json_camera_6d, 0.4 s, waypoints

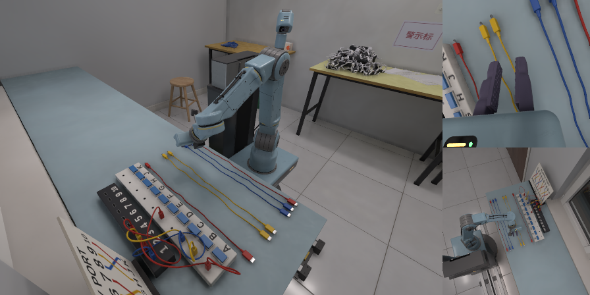R -127 -16 790, -48 32 81, 81 -18 55, 19. Base. Camera 555, 2 -80 -60
{"arm": {"position": [-0.127, -0.016, 0.790], "rotation": [-0.327, -0.928, 0.177, 0.814, -0.182, 0.552], "gripper": 0.019}, "base": [0.000, 0.000, 0.000]}

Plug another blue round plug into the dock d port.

{"arm": {"position": [-0.121, -0.029, 0.856], "rotation": [-0.428, -0.896, -0.122, 0.700, -0.414, 0.582], "gripper": 0.019}, "base": [0.000, 0.000, 0.000]}
